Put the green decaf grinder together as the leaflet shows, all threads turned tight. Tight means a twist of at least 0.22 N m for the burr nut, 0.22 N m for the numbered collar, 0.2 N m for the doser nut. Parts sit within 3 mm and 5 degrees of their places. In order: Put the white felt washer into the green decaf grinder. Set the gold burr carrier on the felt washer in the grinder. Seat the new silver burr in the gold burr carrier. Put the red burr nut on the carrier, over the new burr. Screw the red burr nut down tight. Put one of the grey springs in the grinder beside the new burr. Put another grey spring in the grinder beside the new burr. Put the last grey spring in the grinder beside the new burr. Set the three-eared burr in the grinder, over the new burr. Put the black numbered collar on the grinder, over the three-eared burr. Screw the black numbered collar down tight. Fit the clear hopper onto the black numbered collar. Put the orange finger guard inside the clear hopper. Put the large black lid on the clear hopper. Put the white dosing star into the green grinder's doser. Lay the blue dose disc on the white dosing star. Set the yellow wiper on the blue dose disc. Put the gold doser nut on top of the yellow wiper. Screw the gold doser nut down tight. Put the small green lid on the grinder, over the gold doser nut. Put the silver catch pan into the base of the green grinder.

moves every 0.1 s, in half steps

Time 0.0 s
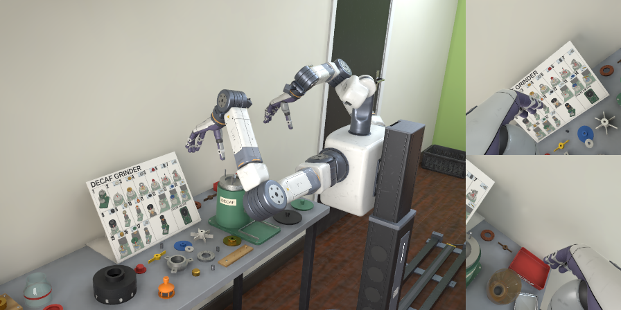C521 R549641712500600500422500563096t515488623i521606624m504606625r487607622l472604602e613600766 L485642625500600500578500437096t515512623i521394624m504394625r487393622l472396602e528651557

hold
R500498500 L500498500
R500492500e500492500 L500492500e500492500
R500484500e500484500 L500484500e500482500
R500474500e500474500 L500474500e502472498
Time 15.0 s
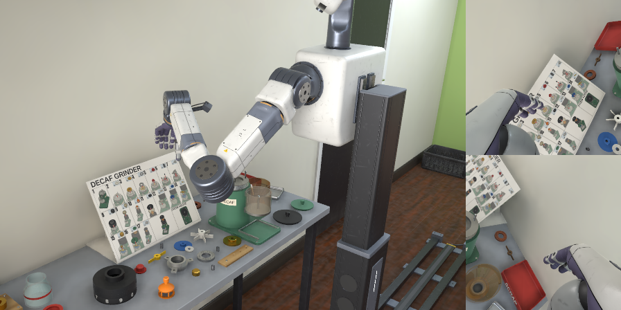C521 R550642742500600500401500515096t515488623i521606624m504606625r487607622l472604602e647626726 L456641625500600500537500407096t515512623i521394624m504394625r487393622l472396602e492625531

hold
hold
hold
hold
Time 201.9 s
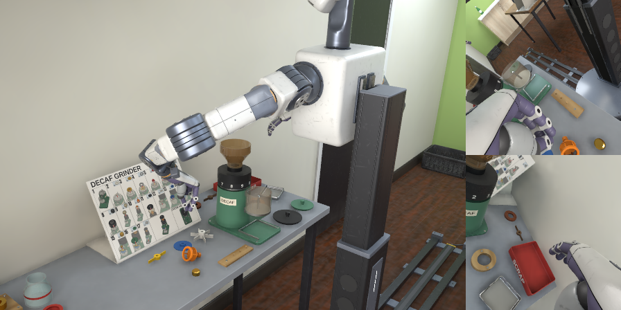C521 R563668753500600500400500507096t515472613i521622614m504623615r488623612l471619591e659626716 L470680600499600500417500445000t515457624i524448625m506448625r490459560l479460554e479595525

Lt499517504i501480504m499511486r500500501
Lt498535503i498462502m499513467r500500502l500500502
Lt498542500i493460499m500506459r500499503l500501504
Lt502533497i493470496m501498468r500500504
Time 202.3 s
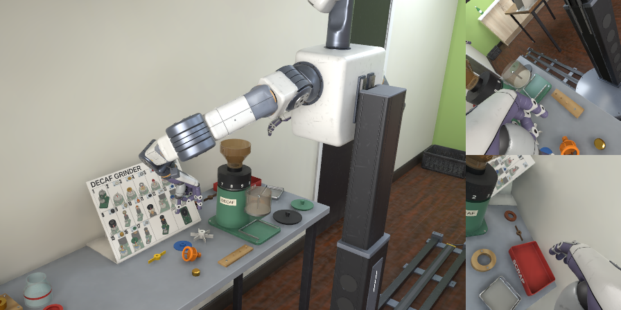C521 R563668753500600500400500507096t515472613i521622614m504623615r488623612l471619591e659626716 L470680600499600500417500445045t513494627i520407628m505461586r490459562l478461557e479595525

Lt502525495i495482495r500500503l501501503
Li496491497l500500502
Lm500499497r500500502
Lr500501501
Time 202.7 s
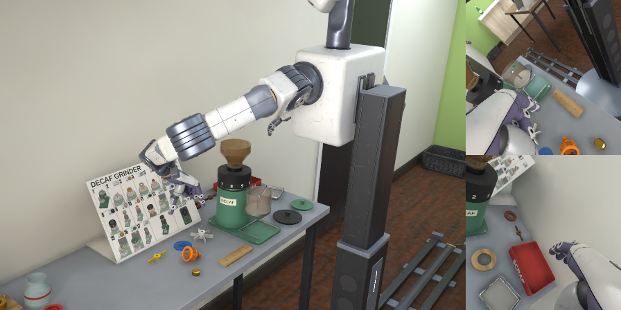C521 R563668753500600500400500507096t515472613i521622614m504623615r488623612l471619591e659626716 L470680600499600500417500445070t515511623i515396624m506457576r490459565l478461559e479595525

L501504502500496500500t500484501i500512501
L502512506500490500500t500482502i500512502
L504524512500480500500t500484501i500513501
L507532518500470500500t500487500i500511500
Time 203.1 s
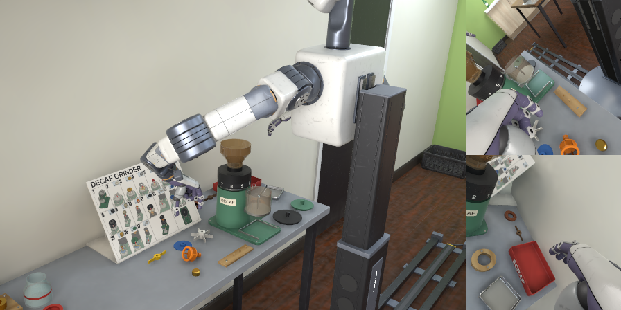C521 R563668753500600500400500507096t515472613i521622614m504623615r488623612l471619591e659626716 L470683601499600500422500437046t516494625i515409626m506457575r490460566l478461560e479596525

L509536521500460500500t500487500i500510500
L510536525500454500500t500487500i500510500
L511534527500450500500t500489500i500511500
L511530527501450502500t500492500i500511500
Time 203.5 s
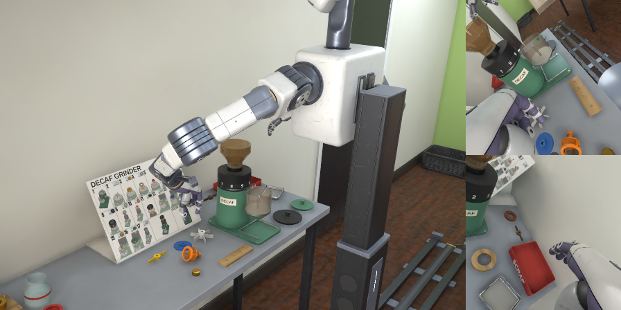C521 R563668753500600500400500507096t515472613i521622614m504623615r488623612l471619591e659626716 L472689605500600499441499419027t515481625i515421626m506457575r490460566l478461560e480598525

L511528527501450502500t500500499i500503499m500500499
L508526527501450502500t500494499i500508499m500499498r500500499l501500499
L510526525500450500500t500501500i500503500m500499500r500500501l501500500
L510528525500450503500t500495499i500508499m500500499r500500499l501500499
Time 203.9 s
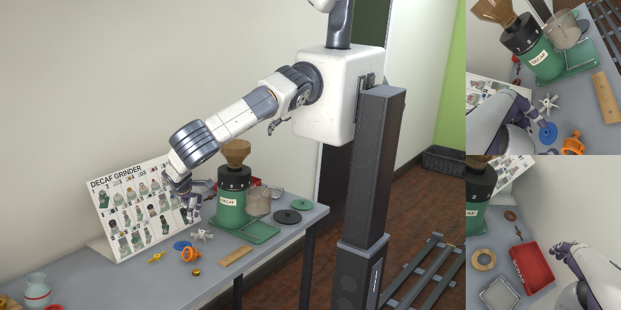C521 R563668753500600500400500507096t515472613i521622614m504623615r488623612l471619591e659626716 L474695611499600499476499403018t515476624i515430625m506456574r490460566l479461559e481599524

L512526524502454506500t500500501i500501500m500500501r500500501l500500501
L512522521503462510500t500496499i500505499r500500499l500500499e519532495
L512518518502468512500t500501501i500498501r500500501l500500501e534546488
L511518517500468516500e553566483
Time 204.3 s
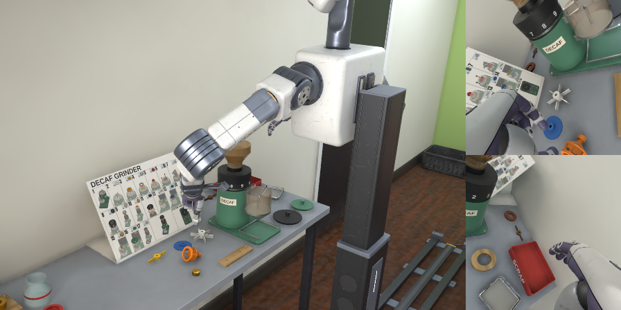C521 R563668753500600500400500507096t515472613i521622614m504623615r488623612l471619591e659626716 L476700615493600500500500400015t515474624i516431625m506457574r490460566l479461559e485605524

L509522518499464521500e577590484
L508528519497460528500e596606492
L508530519494460531500e609614505
L508532519492460532500e616614523
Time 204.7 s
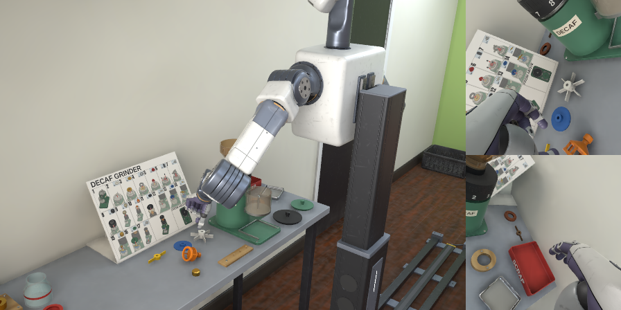C521 R563668753500600500400500507096t515472613i521622614m504623615r488623612l471619591e659626716 L477705619477597494526500403018t515476625i516430626m506456574r490460566l479461560e501623522

L508536519489462534500e617610537
L508540519486462534500
L507542518483464534500
L508546517481466533500
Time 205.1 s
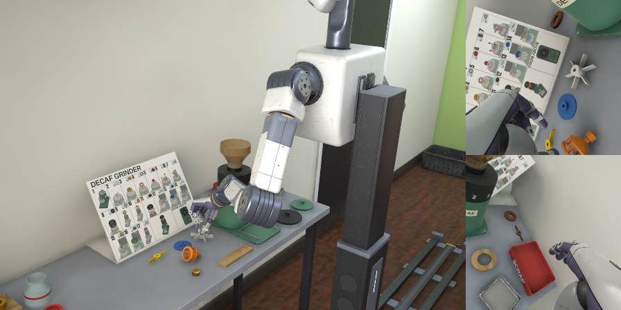C521 R563668753500600500400500507096t515472613i521622614m504623615r488623612l471619591e659626716 L478712621461589478549500413018t515476625i516430626m506456574r490460566l479461560e523643531

L507554512478468533500
L506560511478472533500
L505564509478482530500
L503562507482492525500
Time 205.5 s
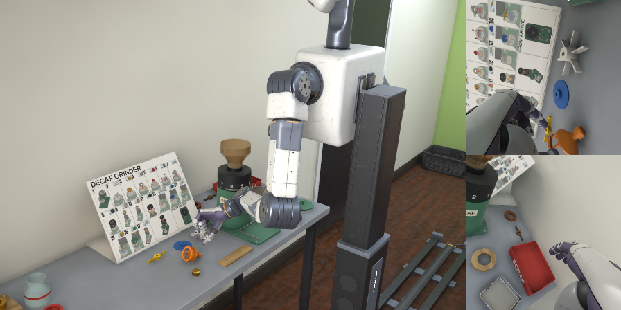C521 R563668753500600500400500507096t515472613i521622614m504623615r488623612l471619591e659626716 L479723622449575458563500422018t515476625i516430626m506456574r490460566l479461560e538654547

L501550504485498517500
L500532503492500509500
L500516500497500505500
hold
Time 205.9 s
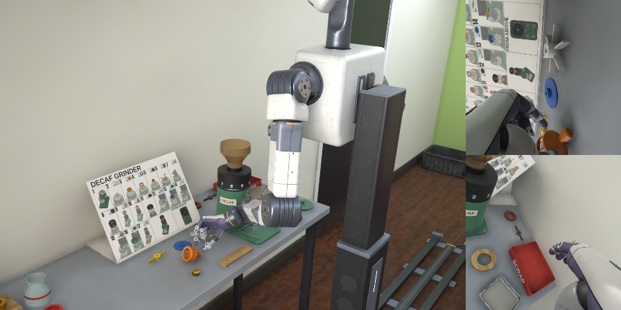C521 R563668753500600500400500507096t515472613i521622614m504623615r488623612l471619591e659626716 L479729622444569454563500423018t515476625i516430626m506456574r490460566l479461560e540657553

hold
hold
L493516498
L491534495
L491544495
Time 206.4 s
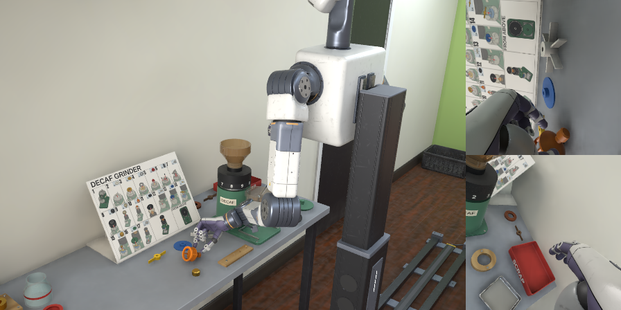C521 R563668753500600500400500507096t515472613i521622614m504623615r488623612l471619591e659626716 L478730622444569455563500423018t515476625i516430626m506456574r490460566l479461560e539657555

L496540498
L497526500500502500500
hold
hold
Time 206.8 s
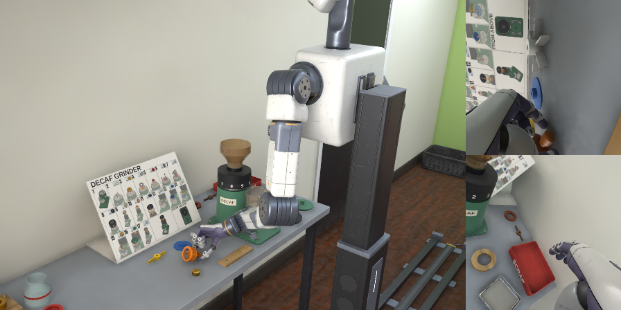C521 R563668753500600500400500507096t515472613i521622614m504623615r488623612l471619591e659626716 L477737622444569455563500422018t515476625i516430626m506456574r490460566l479461560e538657557

Lt500494500i500506500
hold
Lt500494500i500507500
Lt500495500i500507500
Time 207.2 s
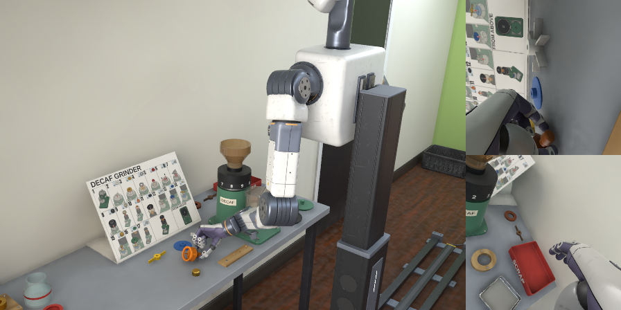C521 R563668753500600500400500507096t515472613i521622614m504623615r488623612l471619591e659626716 L477737622444569455563500422010t515471625i516435626m506456574r490460566l479461560e538657557

Lt499495500i500507500
Lt499495500i500508500
Lt500495498i501506498r500500499l500500499
Lt502490497i502511496m500500498r500500498l500500498
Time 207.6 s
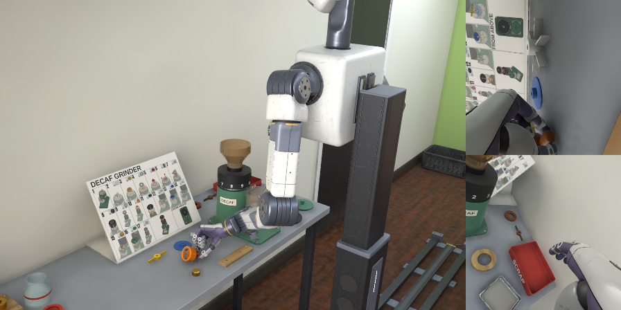C521 R563668753500600500400500507096t515472613i521622614m504623615r488623612l471619591e659626716 L477737622444569455563500422005t515469625i515440627m506456574r490460566l479461560e538657557

Lt502484494i503515493m500500497r500500497l501500497
Lr500500497
Lt501483495i502515495m500500497r500500497l501499497
Lm500500497r500500497
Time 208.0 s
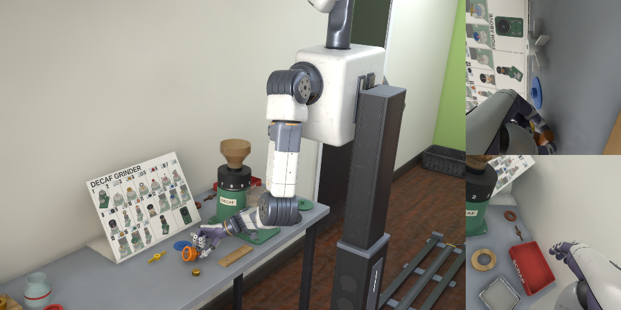C521 R563668753500600500400500507096t515472613i521622614m504623615r488623612l471619591e659626716 L477737622444569455563500422004t515467624i516441625m506456571r490460563l479461557e538657557

Lm500500497r500500497l500500498
Lt502485495i503516494m500500497r500500497l500500498
hold
Lm500500497r500499497l500499498
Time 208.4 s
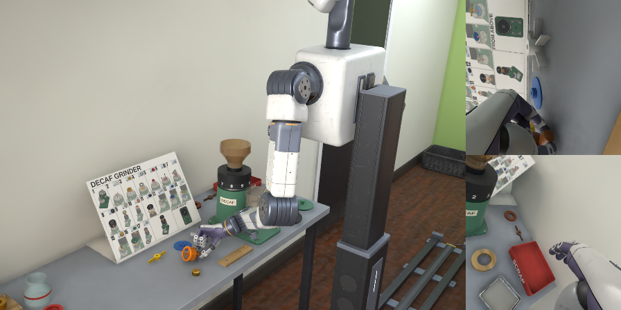C521 R563668753500600500400500507096t515472613i521622614m504623615r488623612l471619591e659626716 L477737622444569455563500422004t515467624i516441626m506456568r490460560l479460554e538657557

L500492500500498497500
L500476500502496490500m500500497l500499498e494496487
L497466500503490482500
L494466502506484472500m500499498r499499499l500499499
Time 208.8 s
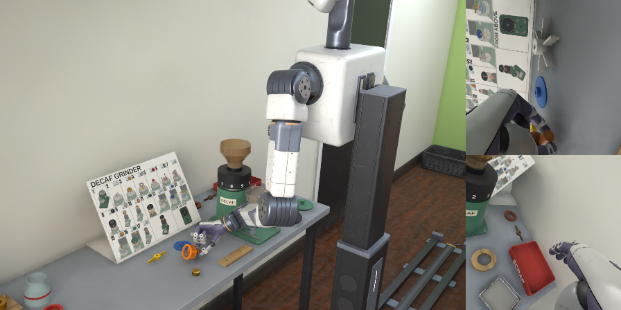C521 R563668753500600500400500507096t515472613i521622614m504623615r488623612l471619591e659626716 L477734621449573454565498424004t515467624i516441626m506456564r490459557l478459552e537657555

L494474502508482465500
L494478502508482463500
L493480501507484461500i502515495m500500499r500498499
L493482501507484461500
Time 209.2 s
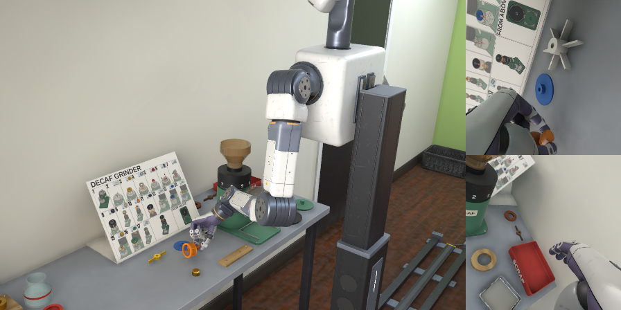C521 R563668753500600500400500507096t515472613i521622614m504623615r488623612l471619591e659626716 L477729622474585454571485432004t515467624i516441626m506455563r490458556l478458551e535656554

L493484501509486460500
L494486502512486460500
L493486501512488460500
L495488497513490462500
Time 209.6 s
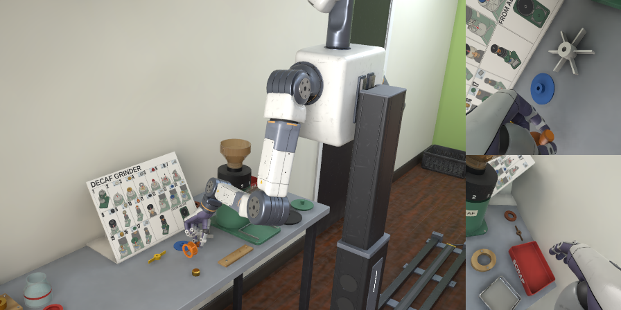C521 R563668753500600500400500507096t515472613i521622614m504623615r488623612l471619591e659626716 L477727622498590457572472436004t515467624i516440626m506455563r490457556l478458551e530656555

L493488498514492460500
L496490498517494461500
L495490497520494464500
L495490497524494466500
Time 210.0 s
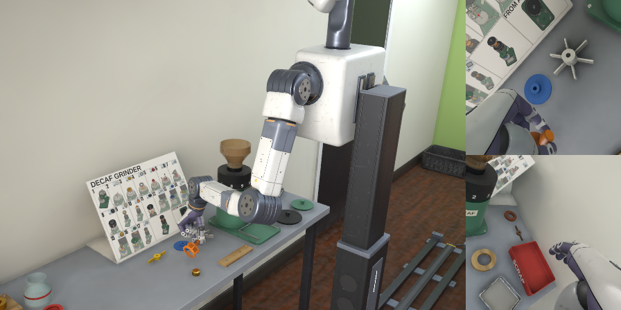C521 R563668753500600500400500507096t515472613i521622614m504623615r488623612l471619591e659626716 L477725622527591469565459436004t515467624i516440626m506455563r490457556l478458551e524655554

L495492497527494466500
L496494495528494468500
L498494497530494471500
L496496495531494475500
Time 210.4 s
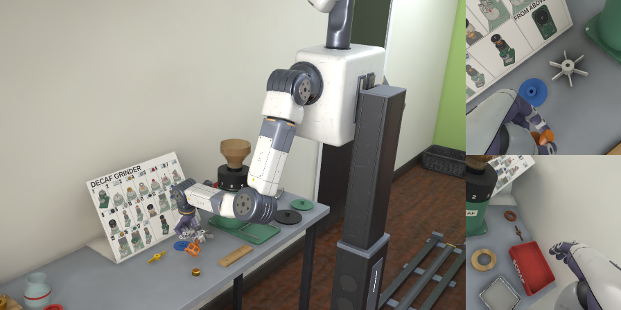C521 R563668753500600500400500507096t515472613i521622614m504623615r488623612l471619591e659626716 L477723622547587487558458431004t515467624i516440626m506455563r490457556l478458551e521653551

L498498494534492478500
L499498493535490480500
L501498494538490480500
L499500496537488483500
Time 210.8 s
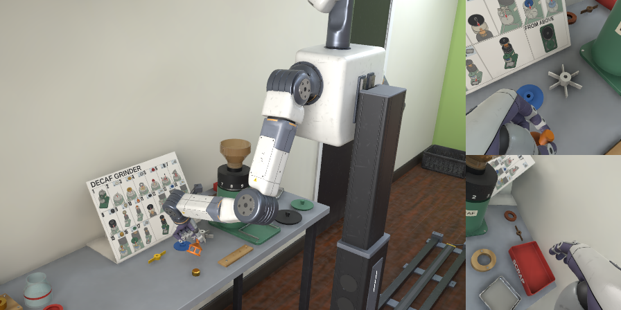C521 R563668753500600500400500507096t515472613i521622614m504623615r488623612l471619591e659626716 L477723622558581506557465426004t515467624i516440626m506455563r490457556l478458551e522653549

L499502496539486484500
L501504494538484487500t503485495i502516494
L502504493537482488500
L502506493537480488500
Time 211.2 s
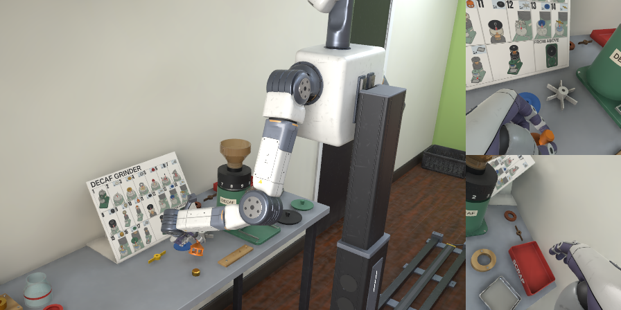C521 R563668753500600500400500507096t515472613i521622614m504623615r488623612l471619591e659626716 L477723622564570532561479424004t516467624i516441626m506455563r490457556l478458551e526654550

L502506493537478488500
L503508495537478488500
L503510495535476490500
L503512495534476488500
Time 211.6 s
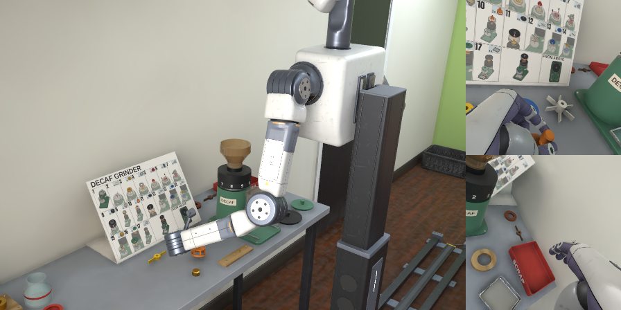C521 R563668753500600500400500507096t515472613i521622614m504623615r488623612l471619591e659626716 L477723621561552559572493431004t517467624i516441626m506455563r490457556l478458551e530656555

L503512495530478489500
L503510498524480491500
L502508499516486495500
hold
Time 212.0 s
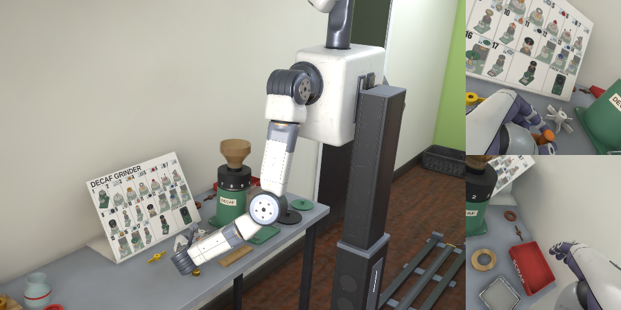C521 R563668753500600500400500507096t515472613i521622614m504623615r488623612l471619591e659626716 L478725621555537575581500441004t517467624i516441626m506455563r490457556l478458551e531658560

hold
hold
Lt501485495
L500504497
L500506497
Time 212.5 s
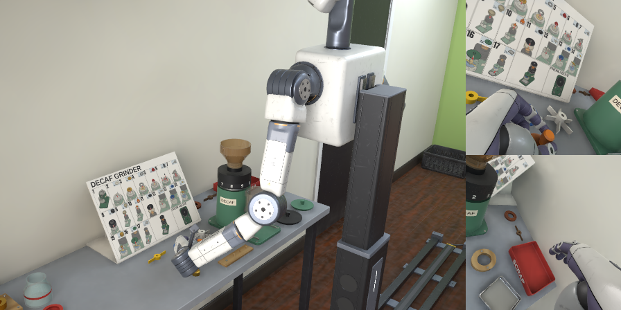C521 R563668753500600500400500507096t515472613i521622614m504623615r488623612l471619591e659626716 L478725621555536576581500441004t516467624i516441626m506455563r490457556l478458551e531658561

L500508500
L500508500
L500508500
L500508500
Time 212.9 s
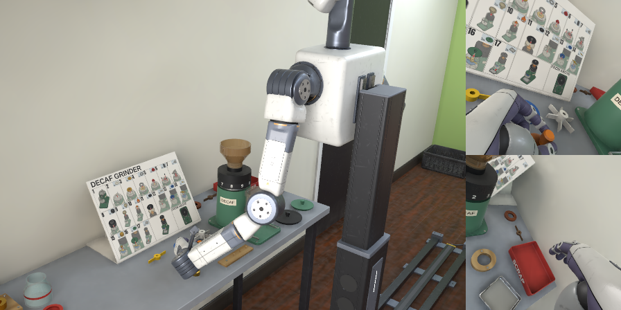C521 R563668753500600500400500507096t515472613i521622614m504623615r488623612l471619591e659626716 L478727621555536576581500441004t516467624i516441626m506455563r490457556l478458551e529658561

L500508500
L500508500
hold
hold
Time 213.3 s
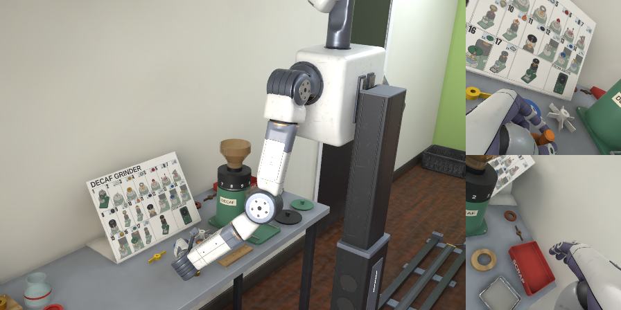C521 R563668753500600500400500507096t515472613i521622614m504623615r488623612l471619591e659626716 L478728621555536576581500441004t516467624i516441626m506455563r490457556l478458551e528658562

L500500500t500485495
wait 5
Lt500490497i502510497
Lt500498499i500502499
Lt500501500i500498500
Lt500503500i499497500
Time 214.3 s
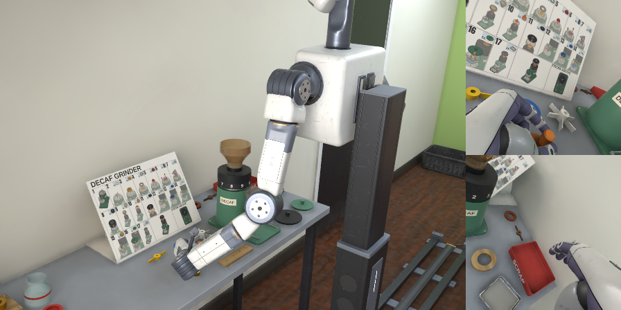C521 R563668753500600500400500507096t515472613i521622614m504623615r488623612l471619591e659626716 L478728621555536576581500441006t516468624i516440626m506455563r490457556l478458551e528658562

Lt500506500i499493500m500500501r500501501l500500501
Lt499511500i499488499m500501505r500502504l501502503
Lt500507500i500491500m500501504r500501503l500501503
Lt499503500i500496500m500501507r500501506l501502505
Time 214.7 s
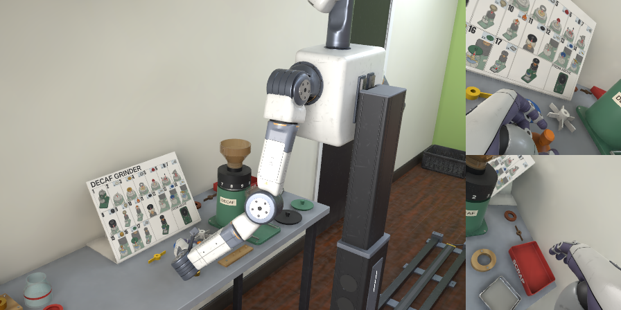C521 R563668753500600500400500507096t515472613i521622614m504623615r488623612l471619591e659626716 L478728621555536576581500441020t515478624i515429625m506456566r490459559l478460554e528658562

Lm500501506r500501505l500501503
Lm500500506r500500504l500500503
Lm500500502r500500502l500500502
Lm500500502r500500502
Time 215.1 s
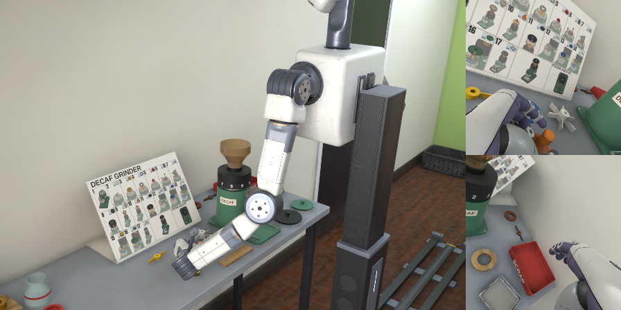C521 R563668753500600500400500507096t515472613i521622614m504623615r488623612l471619591e659626716 L478728621555536576581500441020t515477624i515428626m506457573r490459564l478461558e528658562

hold
Ll501500501
L500498500498500501500m500499501r500500501
L500492500489502509500
L501486502477502516500
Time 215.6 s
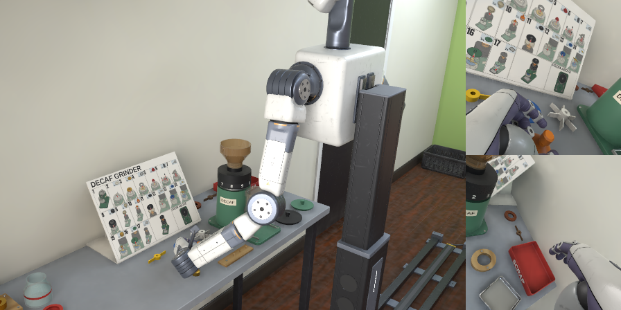C521 R563668753500600500400500507096t515472613i521622614m504623615r488623612l471619591e659626716 L477727621554541573581500441020t515477624i515428626m506456574r490459566l479461559e530658561

L502476503461504528500
L507470505450504537500
L505468506443506543500
L505468509442506546500
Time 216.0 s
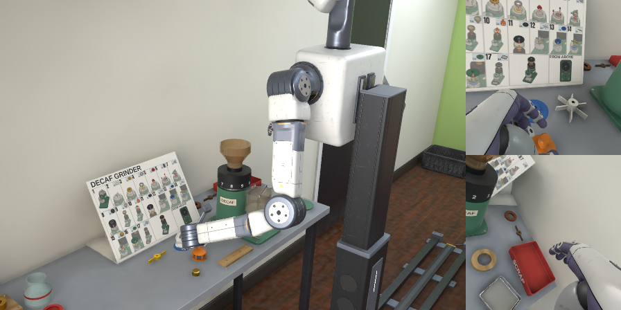C521 R563668753500600500400500507096t515472613i521622614m504623615r488623612l471619591e659626716 L478723621542575552579499438020t515477624i515429626m506456574r490459566l479461559e542655551

L504470512442506549500e547488472
L506472511443506548500e551496500
L505476509448504544500e542500510
L504480505455504536500e525498506
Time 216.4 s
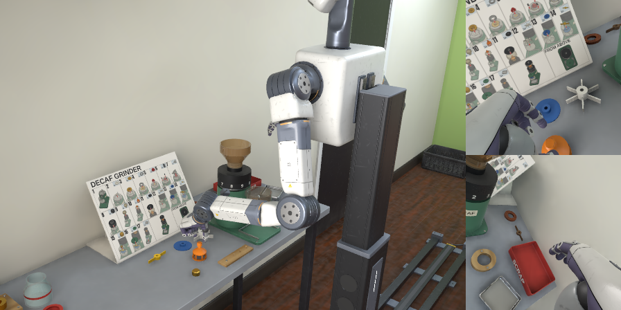C521 R563668753500600500400500507096t515472613i521622614m504623615r488623612l471619591e659626716 L478719622516597519576500436020t515477624i515429626m506456574r490459566l479461559e551654548

L502486503466502527500e510500500
L500494500475502520500e503500497
L500504500481502518500e496500495
L501508502486502514500e495498497
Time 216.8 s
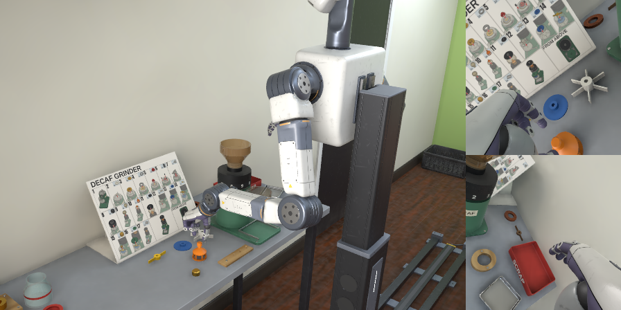C521 R563668753500600500400500507096t515472613i521622614m504623615r488623612l471619591e659626716 L478718622502600503576500435020t515477624i515429626m506456574r490459566l479461559e552654547

L501506502491502507500
hold
hold
hold
L502516499
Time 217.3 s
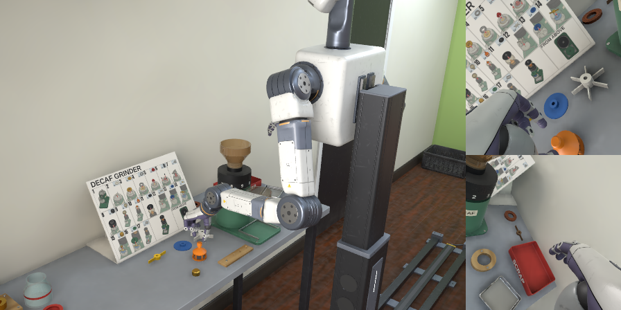C521 R563668753500600500400500507096t515472613i521622614m504623615r488623612l471619591e659626716 L478718622500600500575500434020t515477624i515429626m506456574r490459566l479461559e551654547

L502532499t500495500i500506500
L502540499
L500534500t500495500i500506500
L500522500t500496500i500506500
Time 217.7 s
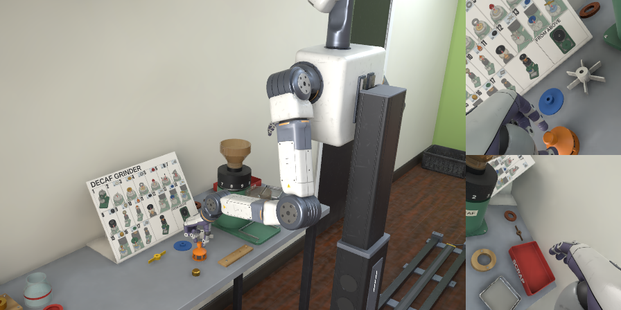C521 R563668753500600500400500507096t515472613i521622614m504623615r488623612l471619591e659626716 L478724621500600500575500434013t515473624i515433626m506456574r490459566l479461559e551654548

Lt500496500i500506500
Lt500496500i501507500
Lt500496500i501507500
Lt500498499i500504499
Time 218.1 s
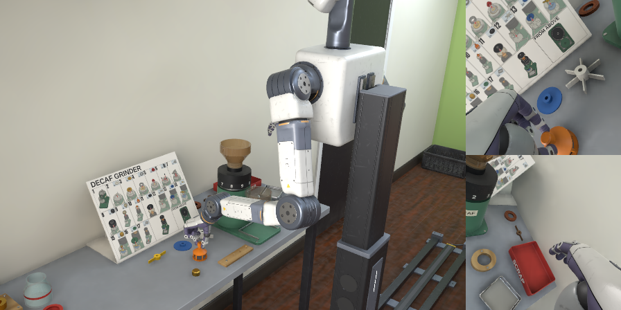C521 R563668753500600500400500507096t515472613i521622614m504623615r488623612l471619591e659626716 L478726621500600500575500434007t515470625i516440626m506456574r490459566l479461559e551654549

Lt501492498i501508497m500500498r500500498l500500499
Lt501486496i502513495m500500497r500500497l500500497
Lt501484495i502514495m500500497
Lt502484495i503514495m500500497r500500497
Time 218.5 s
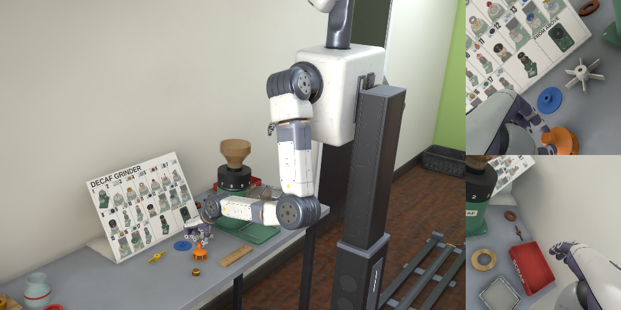C521 R563668753500600500400500507096t515472613i521622614m504623615r488623612l471619591e659626716 L478726621500600500575500434005t515469624i516441626m506456572r490459563l479461557e551654549

L500498500m500500497r500500497l501499498
L500488500m500500497l501499498
L500474500i501515495m500500497r500500497l501499498
L502448506500506500500m500500497l500500498
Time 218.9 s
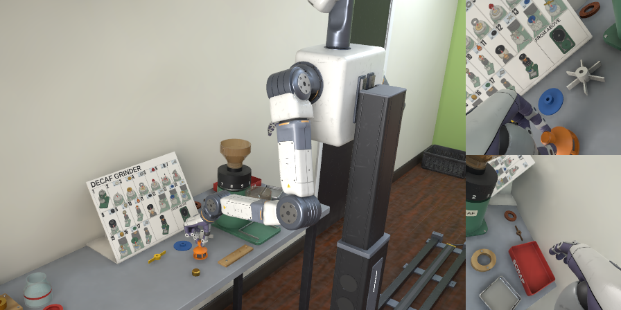C521 R563668753500600500400500507096t515472613i521622614m504623615r488623612l471619591e659626716 L478724621500600500575500434005t515468624i517441626m506456568r490459560l479460554e551654548

L504422512500512500500m500500497r500499497l500500498
L510396525500518500500
L516380536502522499500m500500497r500499498l500499498
L522372549502526499500
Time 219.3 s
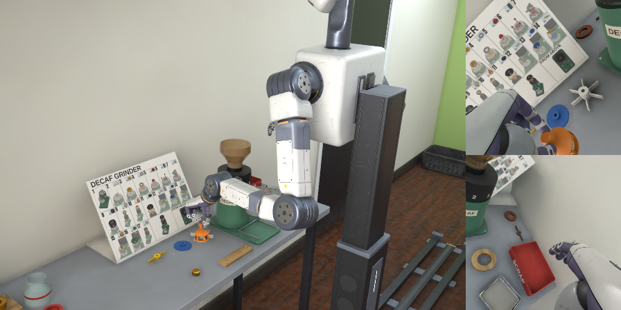C521 R563668753500600500400500507096t515472613i521622614m504623615r488623612l471619591e659626716 L479708625500600500569500428005t515468624i516441626m507456566r490459558l479460552e547652544

L524372555500530500500m500499498r499499499
L525374560500532500500
L527378563499534498500
L530380566500534497500e419514555
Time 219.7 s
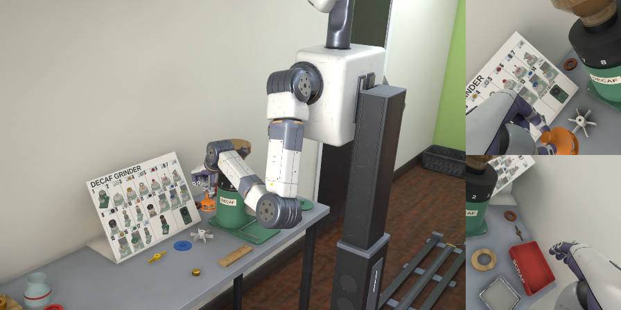C521 R563668753500600500400500507096t515472613i521622614m504623615r488623612l471619591e659626716 L484684635500600500554501416005t515468624i516441626m507455563r490458557l478459551e535653546

L529382569499536498500e414514574
L530384573500536500500
L530386576500536500500
L534388581502536499500
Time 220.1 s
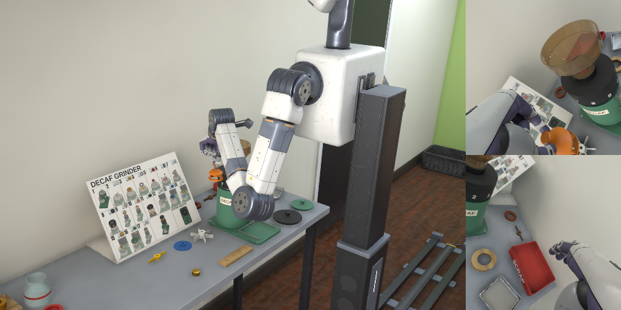C521 R563668753500600500400500507096t515472613i521622614m504623615r488623612l471619591e659626716 L491658650499600500529500404005t515468624i516441626m507455563r490458557l478459551e518655563

L535390582500536497500
L538394585500534497500e407462631
L538398590500532500500e386434614
L541410596500530500500e379412595
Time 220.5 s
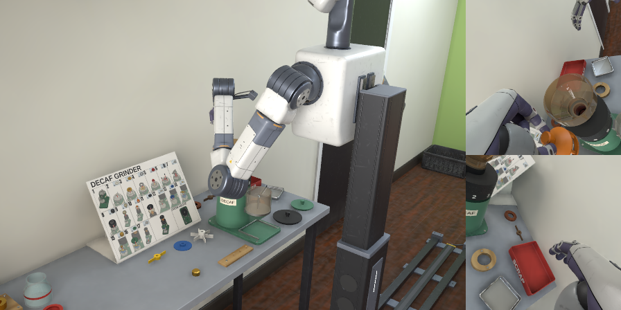C521 R563668753500600500400500507096t515472613i521622614m504623615r488623612l471619591e659626716 L497640665500600500509500400005t515468624i516441626m507455563r490458557l478459551e499648587

L541428596500528500500e402410589
L537464588500522497500e453442576
L532506575502516499500
L523560551502514499500
